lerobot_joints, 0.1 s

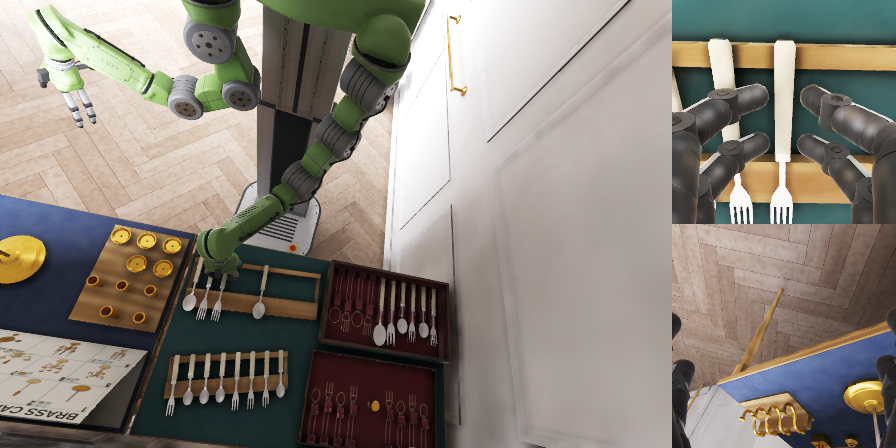R joints 76 -22 75 75 125 142 -13, 188 -620 260, 8 -30 -95, 49 84 -23, 126, tips 18 -74 147, 18 74 147, -18 74 147, -18 -74 147. L joints -32 22 12 64 139 120 88, 499 -64 43, 0 0 -100, -12 99 0, 20, tips 19 18 147, 18 -18 147, -18 -18 147, -18 18 146. Torso joints 743. Base. Camera 767 127 1100, -46 11 -88, -20 95 22
{"right_j1.pos": 76.0, "right_j2.pos": -21.7, "right_j3.pos": 74.6, "right_j4.pos": 75.2, "right_j5.pos": 124.8, "right_j6.pos": 142.1, "right_j7.pos": -12.9, "right_grip.pos": 100, "right_thumb_x.pos": 18.4, "right_thumb_y.pos": -73.8, "right_thumb_z.pos": 146.7, "right_index_x.pos": 18.4, "right_index_y.pos": 73.7, "right_index_z.pos": 146.7, "right_middle_x.pos": -18.4, "right_middle_y.pos": 73.7, "right_middle_z.pos": 146.7, "right_ring_x.pos": -18.4, "right_ring_y.pos": -73.7, "right_ring_z.pos": 146.7, "left_j1.pos": -32.0, "left_j2.pos": 21.6, "left_j3.pos": 11.8, "left_j4.pos": 63.8, "left_j5.pos": 139.1, "left_j6.pos": 119.8, "left_j7.pos": 88.3, "left_grip.pos": 16, "left_thumb_x.pos": 18.5, "left_thumb_y.pos": 17.6, "left_thumb_z.pos": 147.1, "left_index_x.pos": 18.4, "left_index_y.pos": -18.0, "left_index_z.pos": 146.7, "left_middle_x.pos": -18.4, "left_middle_y.pos": -17.6, "left_middle_z.pos": 147.0, "left_ring_x.pos": -18.4, "left_ring_y.pos": 17.7, "left_ring_z.pos": 146.5, "t1.pos": 743.1, "forward.pos": 0.0, "left.pos": 0.0, "turn_left.pos": 0.0}

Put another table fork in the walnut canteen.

{"right_j1.pos": 76.0, "right_j2.pos": -21.6, "right_j3.pos": 74.6, "right_j4.pos": 75.2, "right_j5.pos": 124.8, "right_j6.pos": 142.0, "right_j7.pos": -12.8, "right_grip.pos": 100, "right_thumb_x.pos": 18.4, "right_thumb_y.pos": -73.8, "right_thumb_z.pos": 146.7, "right_index_x.pos": 18.4, "right_index_y.pos": 73.6, "right_index_z.pos": 146.7, "right_middle_x.pos": -18.4, "right_middle_y.pos": 73.6, "right_middle_z.pos": 146.7, "right_ring_x.pos": -18.4, "right_ring_y.pos": -73.6, "right_ring_z.pos": 146.7, "left_j1.pos": -31.9, "left_j2.pos": 21.8, "left_j3.pos": 11.2, "left_j4.pos": 63.5, "left_j5.pos": 140.1, "left_j6.pos": 118.4, "left_j7.pos": 89.2, "left_grip.pos": 16, "left_thumb_x.pos": 18.5, "left_thumb_y.pos": 17.9, "left_thumb_z.pos": 147.1, "left_index_x.pos": 18.4, "left_index_y.pos": -18.1, "left_index_z.pos": 146.6, "left_middle_x.pos": -18.4, "left_middle_y.pos": -17.5, "left_middle_z.pos": 147.0, "left_ring_x.pos": -18.4, "left_ring_y.pos": 18.2, "left_ring_z.pos": 146.7, "t1.pos": 743.0, "forward.pos": -0.1, "left.pos": 0.1, "turn_left.pos": 0.0}
